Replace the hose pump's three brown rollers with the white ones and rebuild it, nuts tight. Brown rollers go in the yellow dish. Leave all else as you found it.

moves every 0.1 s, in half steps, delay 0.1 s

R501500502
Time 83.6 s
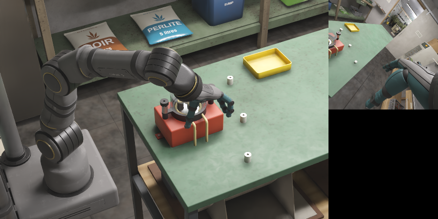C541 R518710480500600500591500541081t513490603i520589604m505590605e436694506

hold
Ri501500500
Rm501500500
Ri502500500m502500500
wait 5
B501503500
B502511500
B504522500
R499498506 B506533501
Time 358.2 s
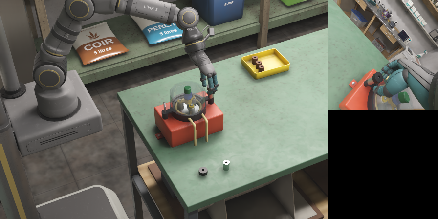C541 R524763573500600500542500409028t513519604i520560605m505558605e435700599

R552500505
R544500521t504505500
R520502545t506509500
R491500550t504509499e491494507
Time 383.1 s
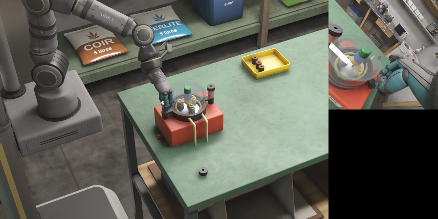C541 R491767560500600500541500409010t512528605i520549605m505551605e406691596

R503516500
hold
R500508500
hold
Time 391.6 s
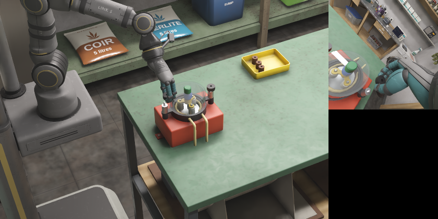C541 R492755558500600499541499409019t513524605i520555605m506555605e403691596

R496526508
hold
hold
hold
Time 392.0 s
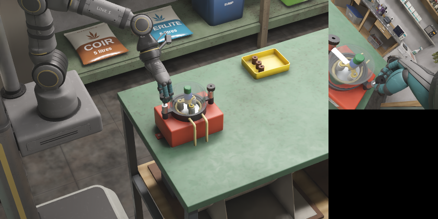C541 R491758560500600500541500409019t513524605i520555605m506555605e403691596

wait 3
R503502500
hold
hold
R502500499
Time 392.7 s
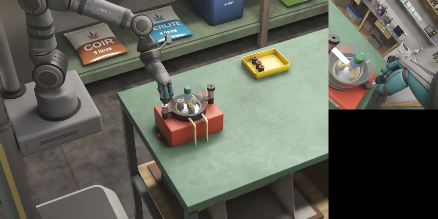C541 R491759560500600500541500409019t513524605i520555605m506555605e403691596

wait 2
R502500499
R502504499
R500508497
R500510497
R500512500
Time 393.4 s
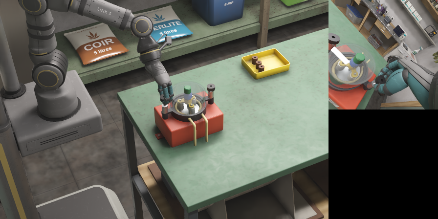C541 R491760560500600500541500409019t513524605i520555605m506555605e403691596

R500512500
R501514502
R503514500
hold
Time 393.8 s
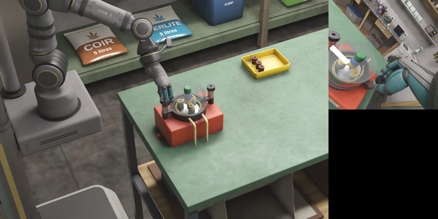C541 R491762560500600500541500409019t513524605i520555605m506555605e404691596

R502506499
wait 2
Rt500506499i499498500m500497499
Rt500502500i500499500m500499500
Rt500499500i500501500m500501500
Rm500502500
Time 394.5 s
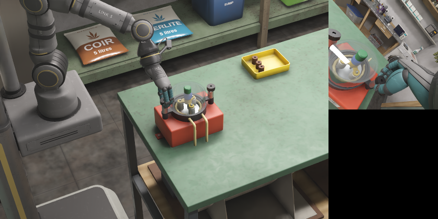C541 R491762560500600500541500409022t513521605i520555605m506556605e404691596

Rt500499500i500502500m500503500
Rt500498500i500503500m500503500
Rt500497500i500503500m500503500
hold
hold
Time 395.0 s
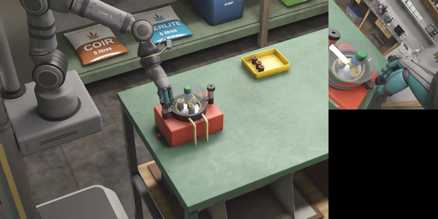C541 R491763560500600500541500409028t512518605i520558605m506560606e404691596

Ri500501500
R502500503
R505498516
R505498526
R492498516t500501500
R477498500
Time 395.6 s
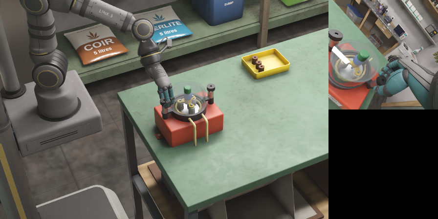C541 R491762562500600500541500409031t512518605i520560605m506563606e404691596

R462500494m500496499
R457500490i499498500m500494499
R478500472i498495499
R509500453i498492499m500499500
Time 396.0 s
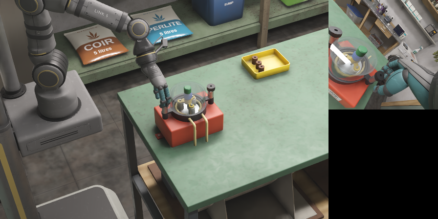C541 R485762560500600500541500409029t513519605i521563606m506558605e399691596

R537500463i499493499m500501500
R551502491i500499500
R553502507i500501500
R548500513t503502499
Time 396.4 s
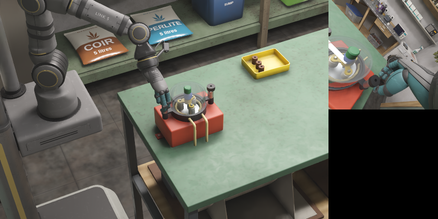C541 R490762556499600500541500409029t508517605i520558605m506559605e406691596

R523500530t508504499
R494500545500500497500t511510499
R467500533t508511499
R455500510t501503500
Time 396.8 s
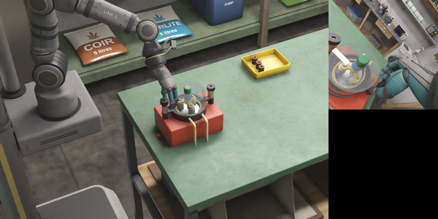C541 R492762562500600500542500409028t515520604i520559605m506561606e405691596

R451500495
R454502490t497498501
R477502470m499497499
R509502453t499499500i499493499
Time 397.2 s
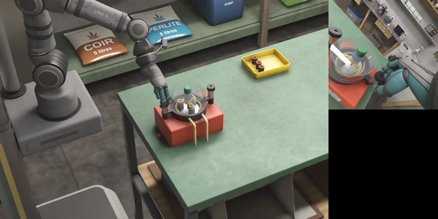C541 R485762560501600500542500409030t513519605i520563606m505560605e399691596

R537500466
R551500491i500499500m500501500
R553500507
R548500513
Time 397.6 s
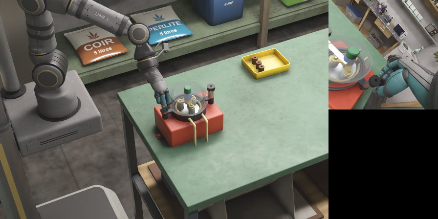C541 R490763556500600500541500409031t508516604i520559605m505560605e405691595

R523500530t508506500
R493500546t510511500
R466500534500500500500t507512499
R455500510t501503500
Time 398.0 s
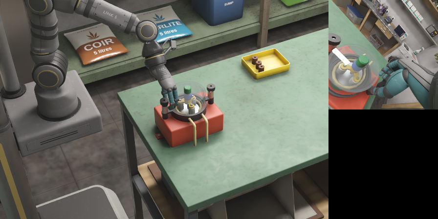C541 R493763561500600500542500409028t514519604i520559605m505560605e405691596

R451500495t498499500m500499500
R454502490i500499500m500496499
R478502472
R509502453i499493499
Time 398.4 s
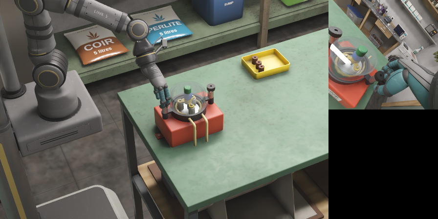C541 R485763560501600500542500409029t513520604i521563606m505560605e399691595

R539500465i499494499
R551500491i500499500
R553500507
R548500513
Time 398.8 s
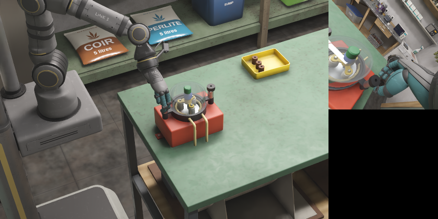C541 R490763556500600500541500409030t508516604i520559605m505560605e405691595

R525500532t508505500i500501500
R494500548t510510500
R467500533t508511499
R453500508t502503500
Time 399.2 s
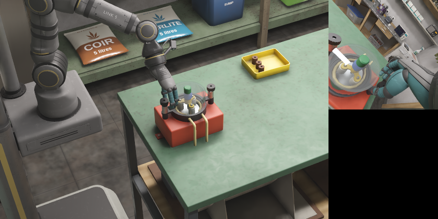C541 R493763561500600500542500409029t513518604i520560605m505560605e405691596

R451500495t499500500m500499500
R454502490
R478502472i499495500m500497500
R509502453t499499500i498492499m500499500
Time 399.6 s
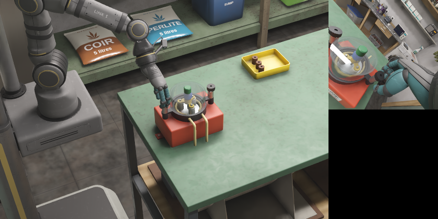C541 R485763560501600500542500409029t514520604i521563606m505560605e399691595

R539500465
R551500491i500499500
R553500507i500501500
R548500513
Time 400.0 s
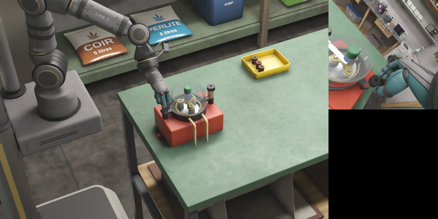C541 R491763556500600500542500409032t506514604i520559605m505559605e405691595

R523500530t507505500i500501500
R493500546t510511500
R466500534t507511499
R455500510t501504500
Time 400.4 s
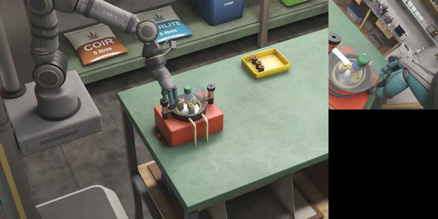C541 R492763562500600500542500409028t515520604i520559605m505561606e405691596

R451500495t498500500
R454502490t498498500
R478500472m500497499
R509502453t499499500i499492499m500499500
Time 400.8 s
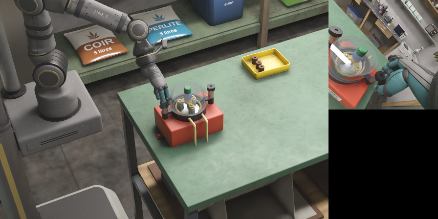C541 R486763561501600500542500409030t513520604i521565606m505560605e399691595

R539500465
R551502491i500499500
R553500507
R548500513t503502500
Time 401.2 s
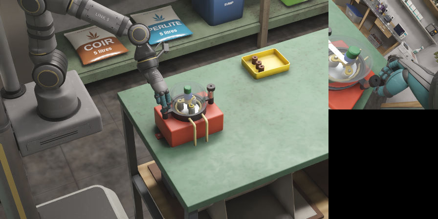C541 R490763556500600500541500409030t508516604i520559605m505559605e406691595

R523500530t508505500i500501500
R493500546t511510500
R467500533t507511500
R455500510t501503500
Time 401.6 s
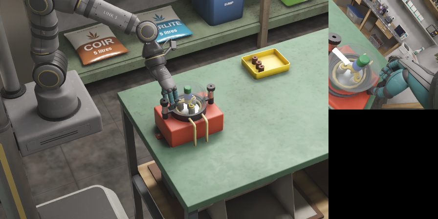C541 R493763561500600500542500409028t514518604i520560605m505559605e405691596

R451500495t498500500
R454502490t498498500
R478500472i499496500m500497499
R509502453i499493499m500499499
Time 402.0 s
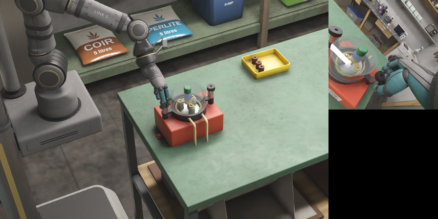C541 R486763561501600500542500409030t513520604i521565606m505560605e399691595

R537500466i499494499
R551502491i500499500m500501500
R553500507
R547500509
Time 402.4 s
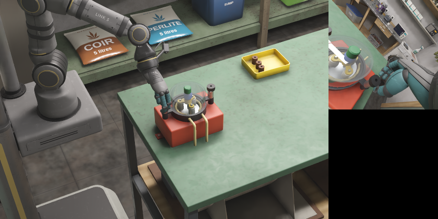C541 R490763556500600500541500409031t508516604i520559605m505559605e406691595

R521500514t507506500
R489500519t509511500
R475500517t507513499
Rt504511499
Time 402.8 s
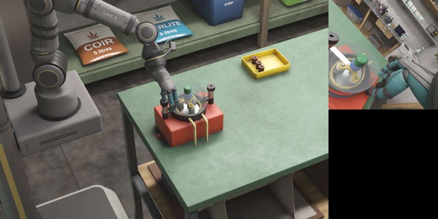C541 R493763559500600500542500409031t513516605i520559605m505560605e405691596

Rt502507499
R498500501t500504499
Rt499503499
R500500500t498502499
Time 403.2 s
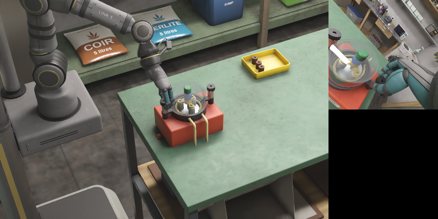C541 R491763560500600500542500409025t515522604i520559605m505560605e404691596

Rt497501500
Rt497500500
R503500508t497499500
R506498524
R500498523t498499500
R483498508t500498500
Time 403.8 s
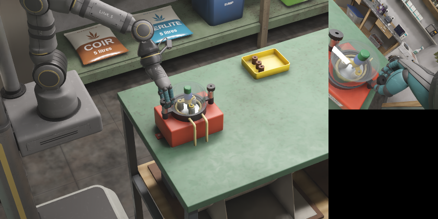C541 R491763562500600500541500409028t512521604i520560606m505563606e404691596

R468500495m500497500
R457500493m500495499
R465500481t500499500m500495499
R494500459i498493499m500498500
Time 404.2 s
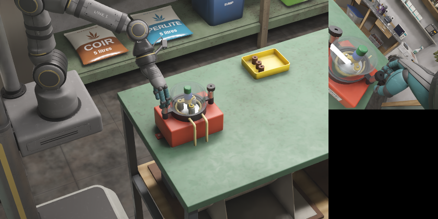C541 R486763561501600500542500409030t513520604i521565606m505559605e399691595

R524500456i498492498m500501500
R547500479i499497499m500501500
R554500501i500501500
R553500510
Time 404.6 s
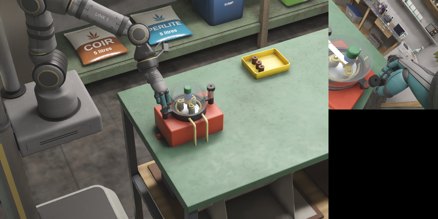C541 R490763556500600500541500409030t508517604i519558605m505560605e405691595

R538500519t505503501
R509500541t509508500
R479502542t509512500
R459500522
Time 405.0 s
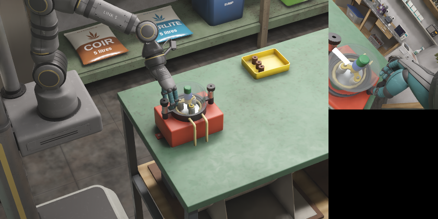C541 R492763562500600500542500409028t514520604i520560605m506561605e406691596

R452500500t500501500
R449500494
R464500483t498498500i500497500m500496499
R494500459i499494500
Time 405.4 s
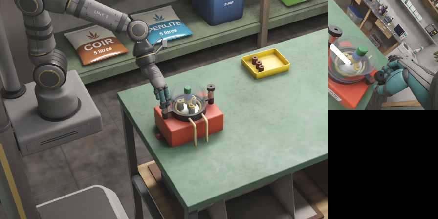C541 R486763560501600500542500409030t514520604i521565606m506560605e399691595

R525500458i499492499
R547500479i500497499m500501500
R553500500i500500499m500501500
R552500508i500502500
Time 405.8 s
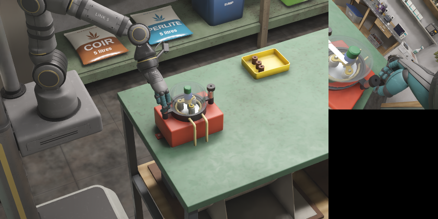C541 R490763556500600500541500409030t508516604i520558605m506560605e405691595

R538500519t505503500
R509500541t509508500
R479500542t509512499
R459500522t504507499
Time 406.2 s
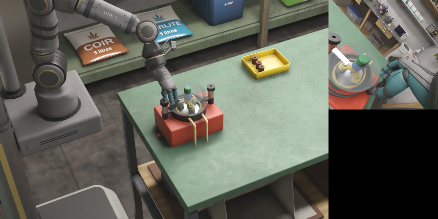C541 R493763561500600500542500409029t514519604i520560605m506560605e406691596

R450500501t500501500
R449500494t498499501m500497500
R464500483i499497500m499496499
R494500459t499499500i499493500m500498500
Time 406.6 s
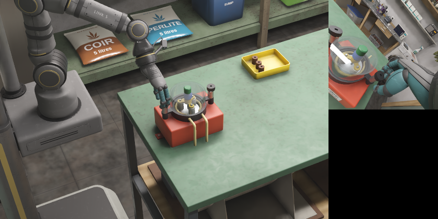C541 R485763560501600500542500409029t513519605i520563605m505560605e399691595

R525500458i499492500
R547500479i500497500
R554500501i500501500
R553500507
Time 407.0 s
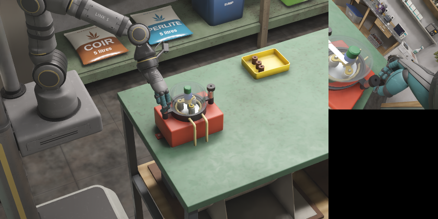C541 R491763556500600500541500409032t507514604i520559605m506559605e405691595

R538500519t505503500i500501500
R509500541t508508500
R478500543t508512500
R459500522
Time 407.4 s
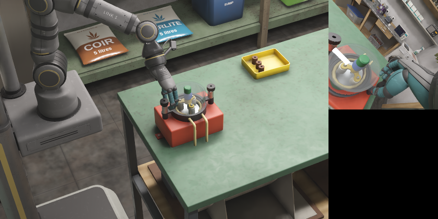C541 R493763561500600500542500409029t513518605i520560605m506559605e406691596

R453500501t500501500
R451500495t498499500
R464500483m499496499
R491500459t499499500i499494499
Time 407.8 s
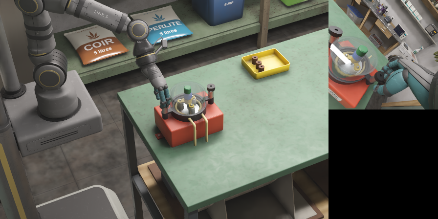C541 R486763561501600500542500409030t513520605i521565606m506559605e399691595

R524500456i499492499m499500500
R547500479i500497499m500501500
R554502501i499500500
R553500510i500501500
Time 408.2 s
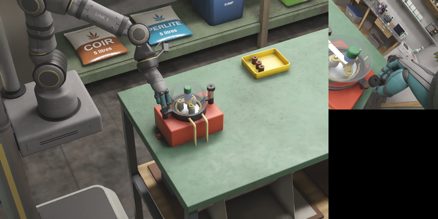C541 R490763556500600500541500409030t508516605i520558605m505560605e405691595

R538500519t505503500
R509500541t509508500
R479500542t509512499
R459500522t504507499
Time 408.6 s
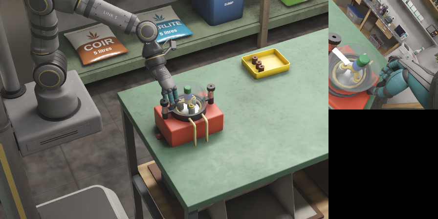C541 R493763561500600500542500409028t514519605i520559605m505560605e406691596

R453500501t500501500
R449500494t498498500m500497499
R464500483m500496499
R492500461i498494500
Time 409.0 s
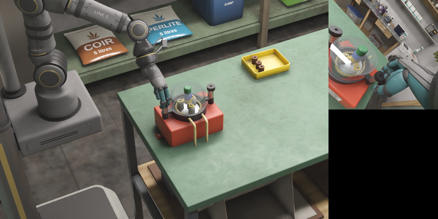C541 R485763560501600500542500409030t513519604i520563606m505560605e399691595

R525500458i499492499
R547500479i500497499
R553500500i501500500m500501500
R553500507i500502500
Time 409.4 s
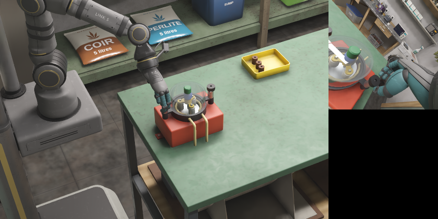C541 R490763556500600500541500409030t509516604i520558605m505559605e405691595

R538500519t505504500
R508500539t508508500
R476500541t507512500
R459500522
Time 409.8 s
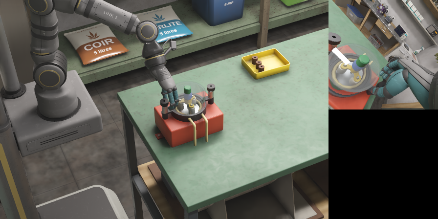C541 R493763561500600500542500409029t514519604i520560605m505560605e406691596

R453500501t500501500
R451502495t498499500m500497500
R464500483t498498500i499497500m500496500
R494500459i499493500m500498500
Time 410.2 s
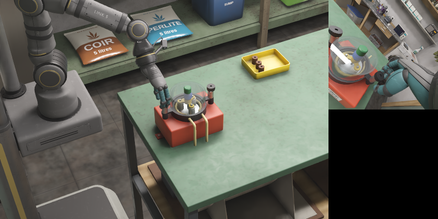C541 R486763561501600500542500409030t513520604i521565606m505560605e399691595

R524500456i499492500
R547500479i500497500
R553500500i500500499
R553500507i500501500
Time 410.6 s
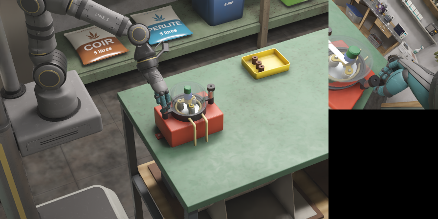C541 R490763556500600500541500409030t508516604i520558605m505559605e404691595

R537500512t505503500
R503500518t509508500
R479500519t510512500
R475500514t507512499
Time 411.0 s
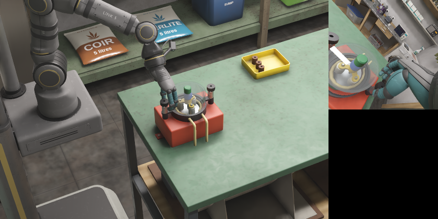C541 R492763559500600500542500409029t514517605i520559605m505559605e406691595

Rt504509499
hold
Rt500503499
Rt499502500
